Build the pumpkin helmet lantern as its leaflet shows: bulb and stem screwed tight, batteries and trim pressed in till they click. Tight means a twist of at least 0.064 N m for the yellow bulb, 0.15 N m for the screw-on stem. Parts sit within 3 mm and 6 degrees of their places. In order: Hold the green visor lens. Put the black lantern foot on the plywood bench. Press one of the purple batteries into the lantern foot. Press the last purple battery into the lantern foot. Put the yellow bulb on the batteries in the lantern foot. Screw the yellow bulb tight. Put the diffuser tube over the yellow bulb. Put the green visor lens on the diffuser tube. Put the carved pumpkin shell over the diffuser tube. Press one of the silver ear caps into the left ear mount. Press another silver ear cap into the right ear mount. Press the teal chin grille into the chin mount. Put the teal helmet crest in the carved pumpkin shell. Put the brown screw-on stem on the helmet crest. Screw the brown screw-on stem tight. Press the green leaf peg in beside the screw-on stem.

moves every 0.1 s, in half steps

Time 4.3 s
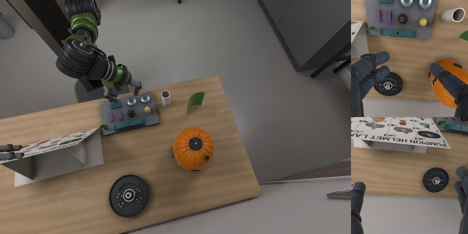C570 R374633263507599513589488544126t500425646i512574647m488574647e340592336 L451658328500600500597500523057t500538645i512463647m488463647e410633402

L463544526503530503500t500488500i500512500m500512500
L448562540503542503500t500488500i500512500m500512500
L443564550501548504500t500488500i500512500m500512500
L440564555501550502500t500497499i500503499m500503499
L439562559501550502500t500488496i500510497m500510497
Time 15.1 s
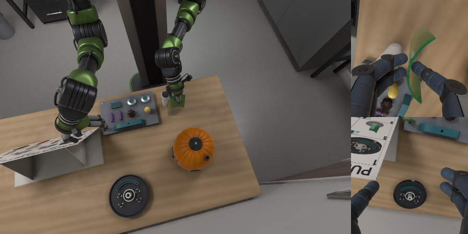C570 R420668295500600500587500550086t500448646i512551647m488551647e418641383 L496708352497600504548505412004t500510646i512490646m488490646e516650447

Rt500511500i500489500m500489500 Lt500495500i500505500m500505500
Rt500511500i500488500m500488500 Li500505500m500505500
Rt500512500i500488500m500488500 Lt500497498i500502499m500502499
Rt500512500i500488500m500488500 Lt500494497i500504498m500504498
Rt500512500i500488500m500488500 Lt500491495i500506497m500506497
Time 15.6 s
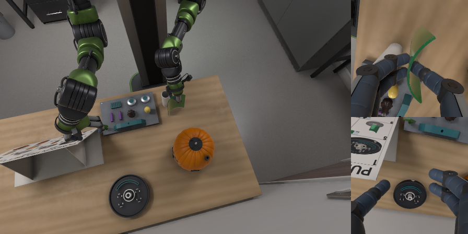C570 R420668295500600500587500550052t500465646i512534647m488534647e418641383 L496708352497600504548505412000t500508646i512492647m488492647e516650447

Rt500503499i500498499m500498499
Rt500506499i500495499m500495499 Lt500491496i500507497m500507497
Rt500501500i500499500m500499500
Rt500505500i500496500m500496500
Rt500502500i500498500m500498500
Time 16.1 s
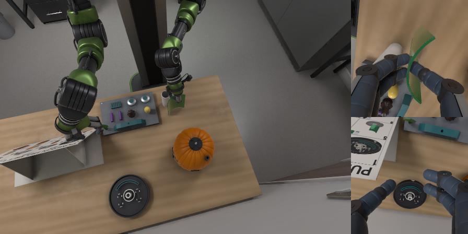C570 R420668295500600500587500550038t500472645i512527646m488527646e418641383 L496709352497600504548505412000t500507645i512493647m488493647e516650447

Rt500503500
Rt500506498i500496499m500496499
R508494483500492500500t500501500i500499500m500499500 L501490502
R521484447500480500500t500499500 L501476502
R539470411502466499500t500497501 L515460500502498499500
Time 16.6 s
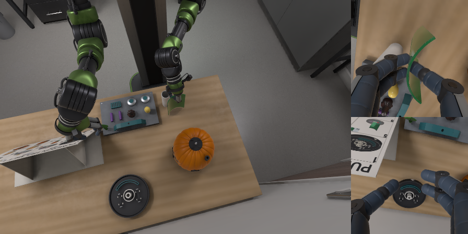C570 R420667292500600500585500552032t500476645i512525646m488525646e418640381 L496708352497600504548505412000t500507645i512493647m488493647e516650447

R549456386502456499500 L539448500502492499500
R557444376500450500500 L574440499504486499500
R560436373498446501500 L603438500504478499500
R560432373498446501500 L625438503503474497500
R560432373498446499500 L635438504503472497500
